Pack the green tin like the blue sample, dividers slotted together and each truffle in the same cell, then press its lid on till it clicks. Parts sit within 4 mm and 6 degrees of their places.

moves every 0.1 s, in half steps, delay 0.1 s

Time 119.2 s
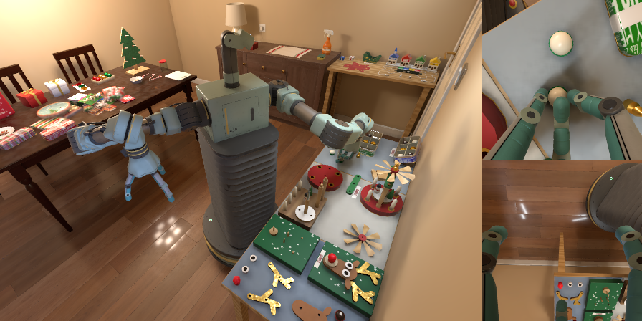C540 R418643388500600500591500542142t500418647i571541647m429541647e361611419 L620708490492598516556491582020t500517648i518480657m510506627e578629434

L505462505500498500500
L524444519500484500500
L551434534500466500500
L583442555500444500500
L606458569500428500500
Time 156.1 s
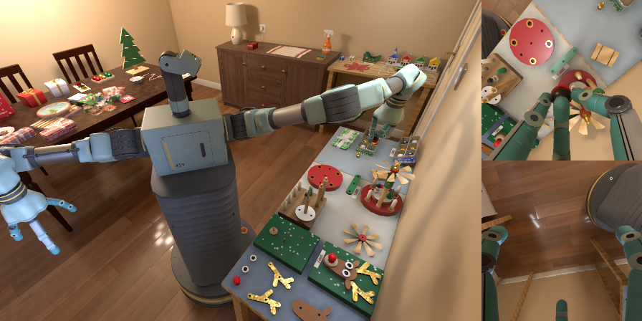C540 R352644351500600500598500520142t500418647i571541647m429541647e304611394 L622640441495599512578496563020t500522647i510482655m510505627e564582403

B472543515
B468551518
B465556519
B464557519
B465555519
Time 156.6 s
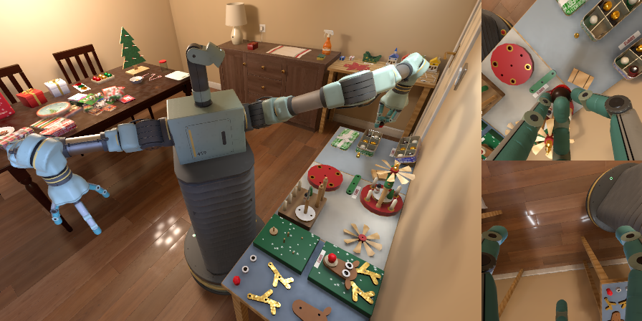C540 R377643366500600500597500525142t500418647i571541647m429541647e326611405 L641641471494599511574497567020t500522647i510482655m510505627e585582428

B468550518
B472544515
B477536512
B484526509
B492514505
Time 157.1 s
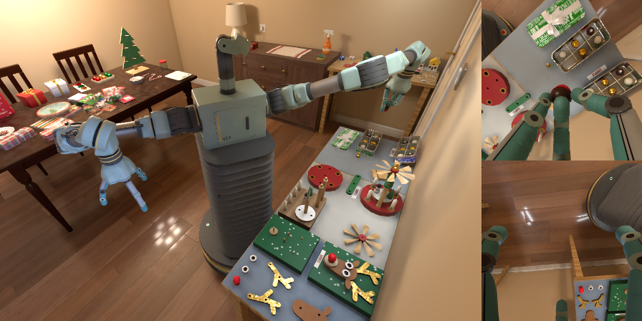C540 R403643383500600500595500531142t500418647i571541647m429541647e349611419 L661641503494599511570497571020t500522647i510482655m510505627e606581456

hold
hold
hold
hold
hold
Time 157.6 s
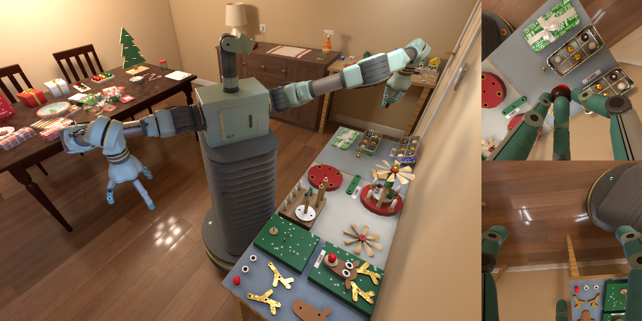C540 R405644384500600501595500531142t500418647i571541647m429541647e352611421 L662640505494599511570496572020t500522647i510482655m510505627e608581460

hold
hold
hold
hold
hold
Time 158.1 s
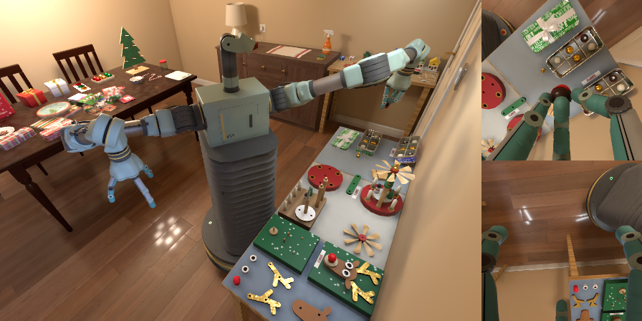C540 R406643385500600500595500531142t500418647i571541647m429541647e352611421 L663641507494599511570497572020t500522647i510482655m510505627e609582461

hold
hold
L500516502
L500540502
L498576500
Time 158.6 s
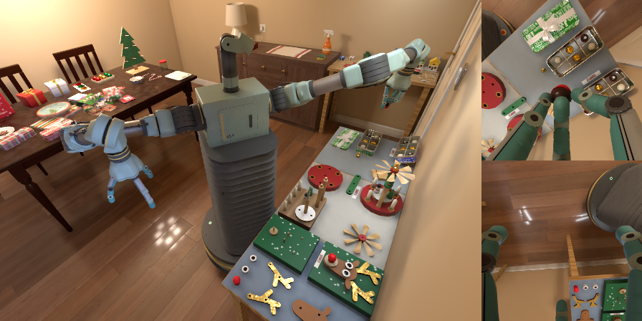C540 R406643385500600500595500531142t500418647i571541647m429541647e352611421 L663641507494599511570497572020t500522647i510482655m510505627e609582461

L500606500
L500630500
L500642500
L500646500
L498644500
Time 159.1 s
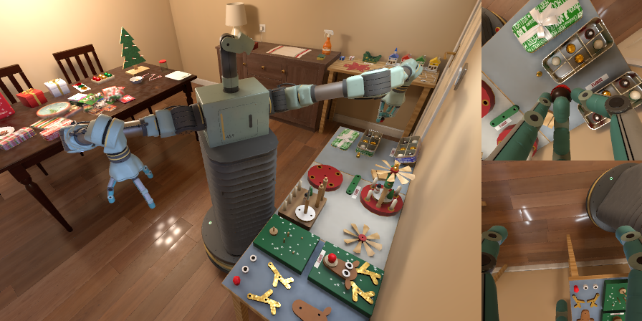C540 R406643385500600500595500531142t500418647i571541647m429541647e352611421 L663662506494599511570497572020t500522647i510482655m510505627e613594457

L498640502
L498628500
L498604500
L500574502
L498540502
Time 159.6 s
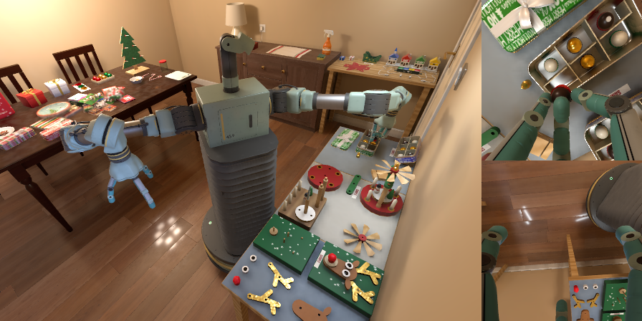C540 R406643385500600500595500531142t500418647i571541647m429541647e352611421 L663690506493599511570497572020t500522647i510482655m510505627e616612455

hold
L498502500
hold
hold
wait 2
L498496500
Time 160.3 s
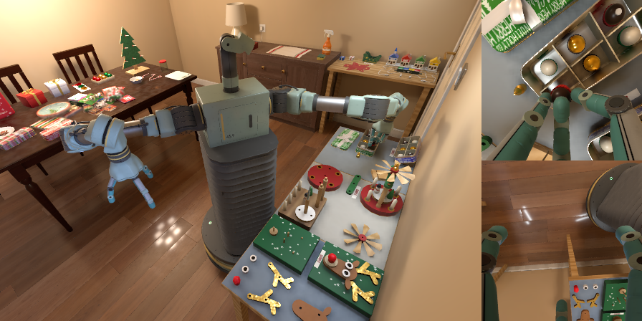C540 R406643385500600500595500531142t500418647i571541647m429541647e352611421 L663696506494599511570496572020t500522647i510482655m510505627e617616455

hold
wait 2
L498508498505500497500
L497522495507500493500
L496540497509500493500
L496552499e496534489
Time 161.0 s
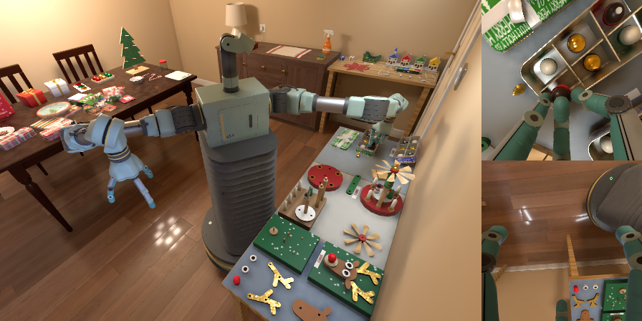C540 R406643385500600500595500531142t500418647i571541647m429541647e352611421 L663697505495599513570494572020t500522647i510482655m510505627e616617453

L498548502e499532496
L500536502
L500520502
hold
hold
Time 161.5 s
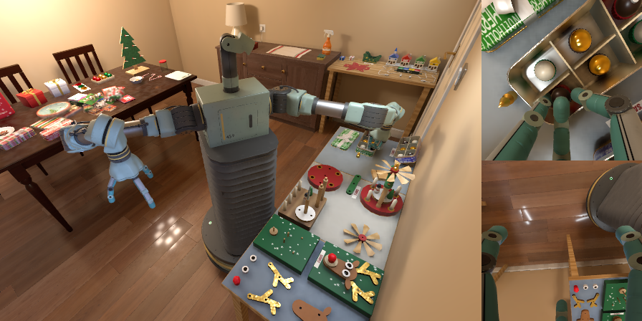C540 R406643385500600500595500531142t500418647i571541647m429541647e352611421 L663706505497599515569491571020t500522647i510482655m510505627e616623452

Lt500499500
L500498502
hold
Lt500501500
hold
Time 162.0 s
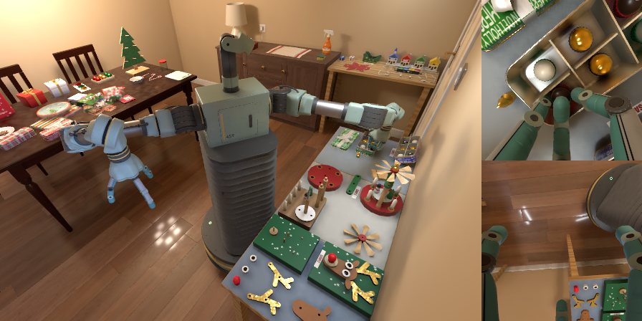C540 R406643385500600500595500531142t500418647i571541647m429541647e352611421 L663706505497599515569491571021t500522648i510482655m511506626e616623452

Lt500501500
Lt500501500
Lt500501500
Lt500501500
Lt500501500
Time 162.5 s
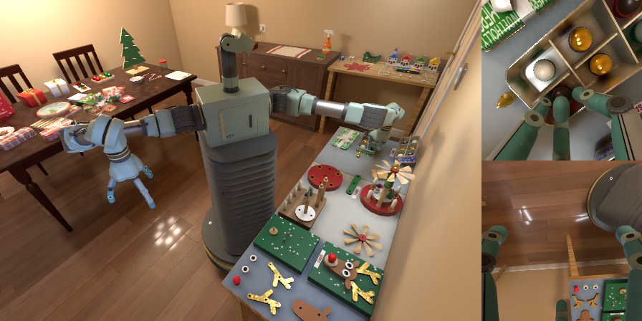C540 R406643385500600500595500531142t500418647i571541647m429541647e352611421 L663706505497599515569491571022t500525648i510483655m511506626e616623452

hold
hold
hold
L498484502
L498468502
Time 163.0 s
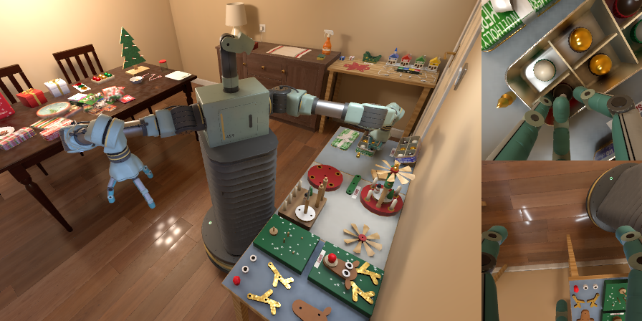C540 R406643385500600500595500531142t500418647i571541647m429541647e352611421 L663706505497599515569491571022t500526648i510483655m511506626e616623452

L500444502
L501430504498496498500
L509422522494478497500
L516424541488454496500
L523432560486434496500
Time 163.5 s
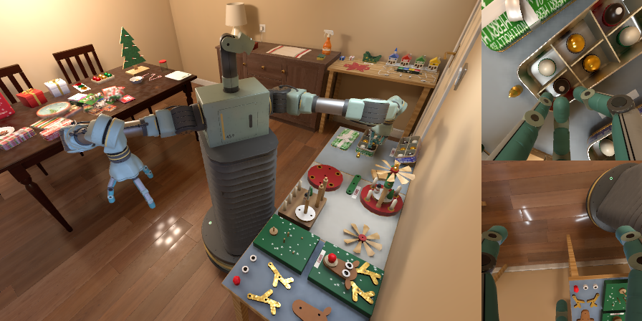C540 R406643385500600500595500531142t500418647i571541647m429541647e352611421 L663696505498599514567491573022t500526648i510483655m510505626e615617452

L528442569485426494500
L527450567485426492500
L523458560487434490500
L518466545491448493500
L511476532495462493500
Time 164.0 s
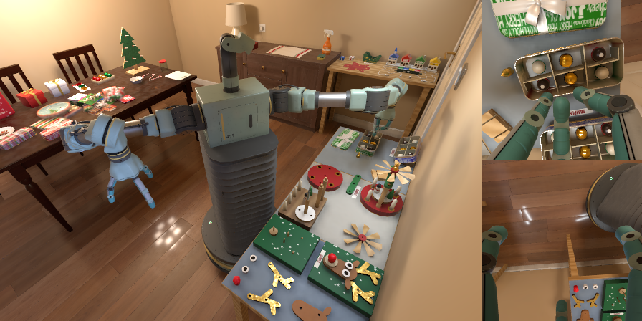C540 R406643385500600500595500531142t500418647i571541647m429541647e352611421 L669685517498600503526498597022t500526648i510483655m510505626e622613467

L505484519
L503492508498490498500
L499496504
hold
hold
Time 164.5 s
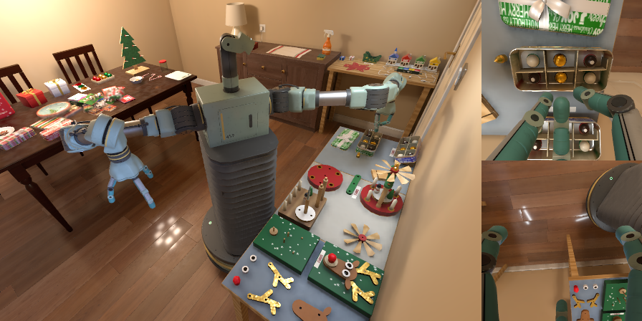C540 R406643385500600500595500531142t500418647i571541647m429541647e352611421 L670682521500600500509500600022t500526648i510483655m510505626e623612471

hold
L488512498502502498500
L479528495506502499500
L463552490512504498500
L455566487514504498500
L455566489514504498500
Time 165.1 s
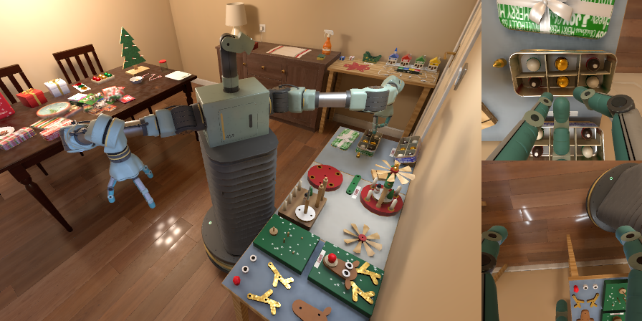C540 R406643385500600500595500531142t500418647i571541647m429541647e352611421 L668686521501600503510497599022t500526648i510483655m510505626e622615467

L463552492512502500500
L476530496
hold
hold
hold
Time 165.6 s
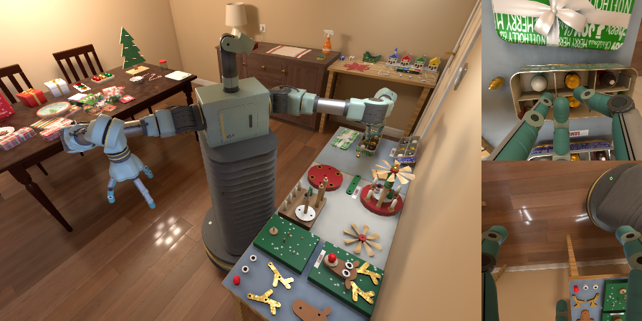C540 R406643385500600500595500531142t500418647i571541647m429541647e352611421 L661696519501599511511489599022t500526648i510483655m510505626e619622459

hold
L500512502
L502526502
L500534502
L500532500
L498522500
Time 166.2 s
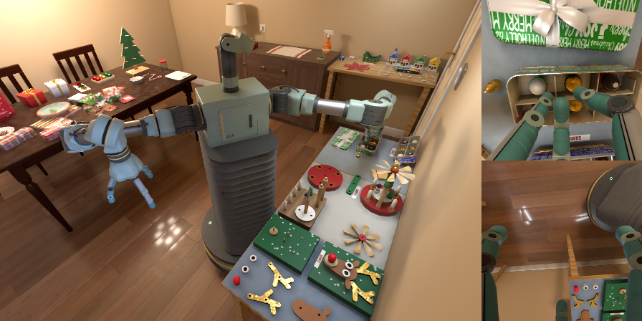C540 R406643385500600500595500531142t500418647i571541647m429541647e352611421 L662699519501599511511489599022t500526648i510483655m510505626e619624459

L496514499
L496504499
L494500499
L492498499
L492498499
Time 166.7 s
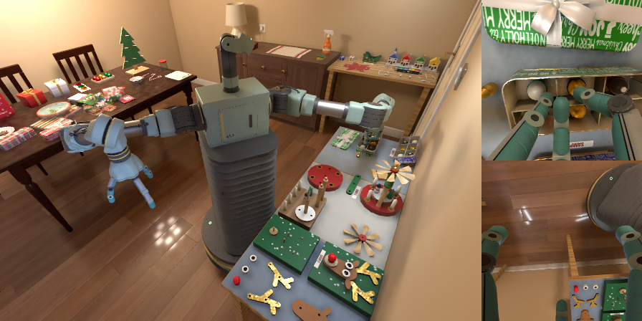C540 R406643385500600500595500531142t500418647i571541647m429541647e352611421 L661702519501599511511489599022t500526648i510483655m510505626e619626459

hold
hold
hold
L500492502
L500484502
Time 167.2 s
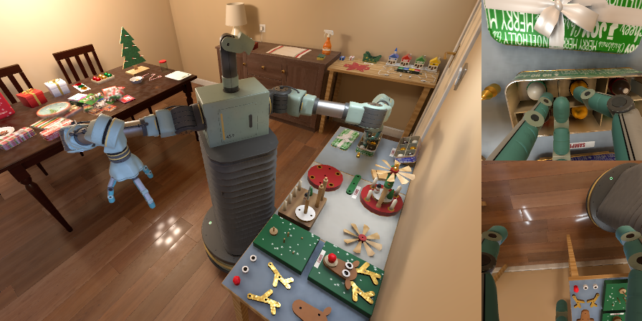C540 R406643385500600500595500531142t500418647i571541647m429541647e352611421 L660702518501599511511489599022t500526648i510483655m510505626e619626458

L502470502
L500458502
L500456502
L498464502
L500476500
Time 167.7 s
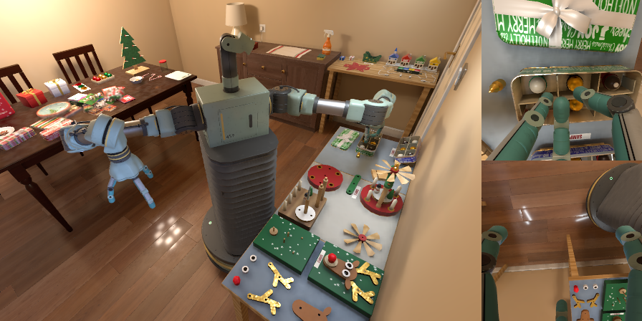C540 R406643385500600500595500531142t500418647i571541647m429541647e352611421 L661696519501599511511489599022t500526648i510483655m510505626e619623458

hold
hold
hold
hold
L508500513
L518502527
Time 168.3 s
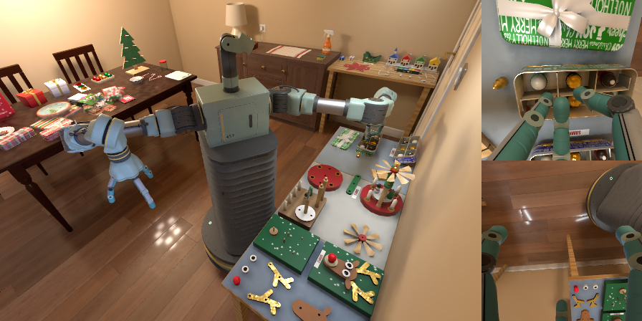C540 R406643385500600500595500531142t500418647i571541647m429541647e352611421 L661694518501599511511489599022t500526648i510483655m510505626e619621458

L523506536
L523506534
L517504523
L508500513
hold
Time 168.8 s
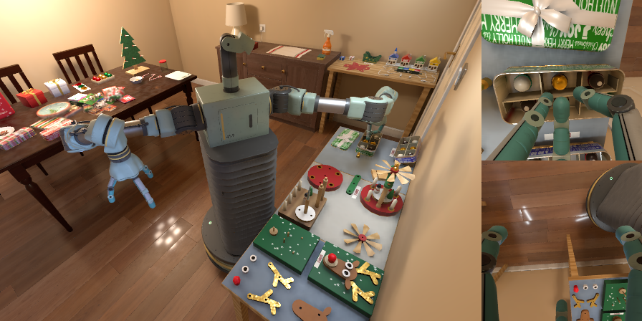C540 R406643385500600500595500531142t500418647i571541647m429541647e352611421 L665696524501599511511489599022t500526648i510483655m510505626e621623464

hold
hold
hold
L500512502
L500526500e500508500
L498534500e501512504
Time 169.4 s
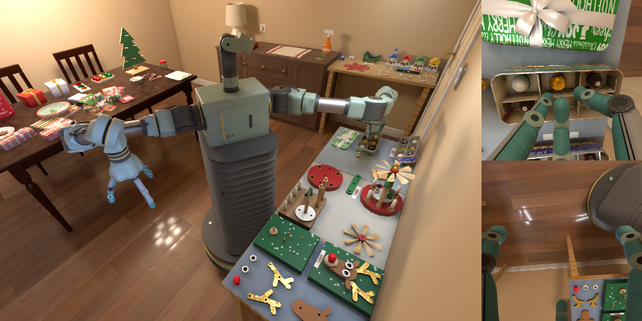C540 R406643385500600500595500531142t500418647i571541647m429541647e352611421 L665696524501599511511489599022t500526648i510483655m510505626e621623465

L498532500e500518500
L498522502e500516502
L499516504
L499506506
L499506506
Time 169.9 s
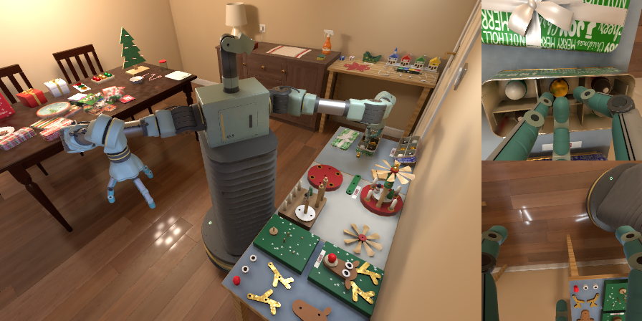C540 R406643385500600500595500531142t500418647i571541647m429541647e352611421 L665702524501599511511489599022t500526648i510483655m510505626e622626466

L499500508
L499498506
hold
hold
hold
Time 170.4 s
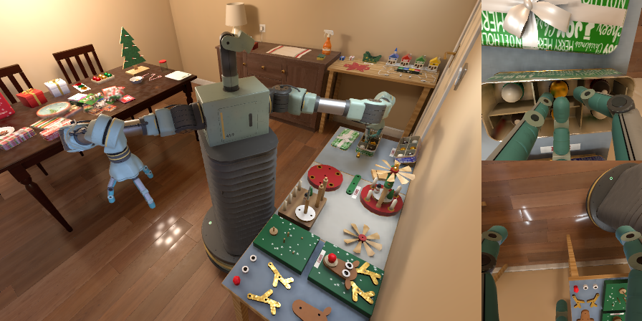C540 R406643385500600500595500531142t500418647i571541647m429541647e352611421 L665703525501599511511489599022t500526648i510483655m510505626e622626467

L498490502
L498482500
L498466500
L498456500
L498454502
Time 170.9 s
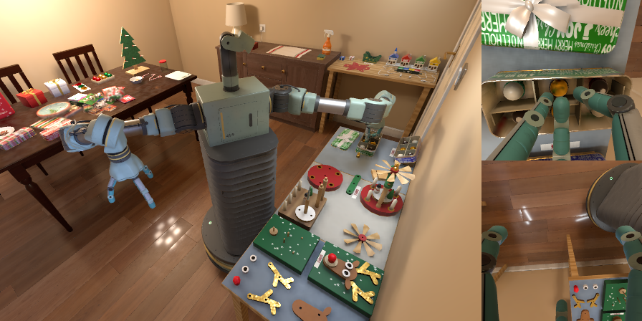C540 R406643385500600500595500531142t500418647i571541647m429541647e352611421 L665701525501599511511489599022t500526648i510483655m510505626e622625466

L500462502
L500476502
hold
hold
hold
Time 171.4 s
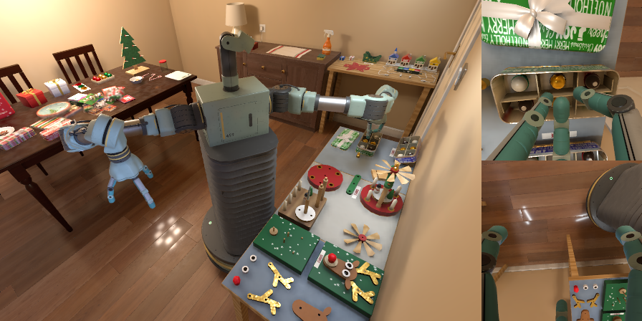C540 R406643385500600500595500531142t500418647i571541647m429541647e352611421 L665695525501599511511489599022t500526648i510483655m510505626e622621466

Lt500499499
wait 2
Lt500503501i503499501m497498504
Lt500517504i519492502m480489517
Lt500536505i541484500m456475524
Lt500545500i553479493m437464518
Lt500538496i541484492m441466505
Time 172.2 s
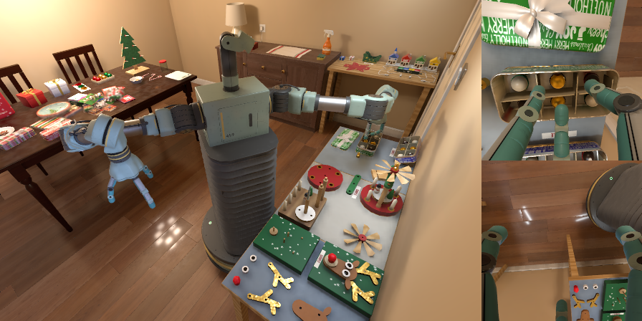C540 R406643385500600500595500531142t500418647i571541647m429541647e352611421 L665695525501599511511489599059t500551652i533475658m483490648e622621466

Lt500524495i529487490m457475496
Lt500512497
hold
hold
L495496505498510500500t500496501i498502501m503502501
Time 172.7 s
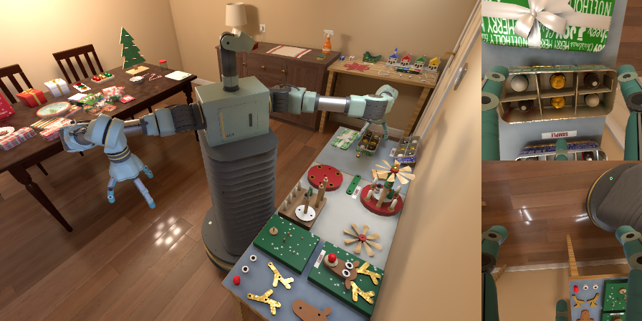C540 R406643385500600500595500531142t500418647i571541647m429541647e352611421 L665695525501599511511489599142t500583647i570459648m429459647e622621466

L492498511498524500500t500487503i487508504m514508504
L487498520498544500500t500495501i495503502m505503502
L482498526498564500500t500489503i485509504m515509504
L479498531496578501500t500505498i506496497m494496497
L477498535496586501500t500498500i498501500m503502500
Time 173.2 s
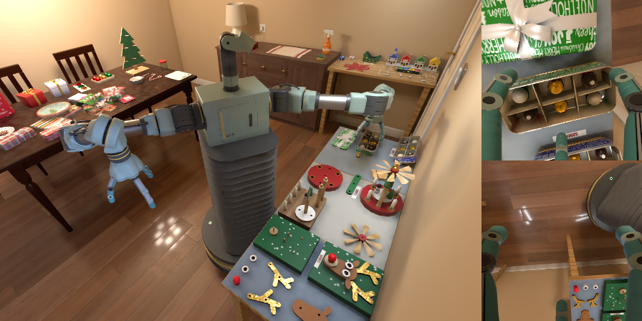C540 R406643385500600500595500531142t500418647i571541647m429541647e352611421 L664695528504600509536490593123t500572650i559466651m441466651e622618467

L476500537495590503500t500490501i489507501m512507501
L476500539497592504500t500504498i506497497m493496497
L476500537497592504500i510494496m489494496
L476498539499592504500
L476498537499592504500
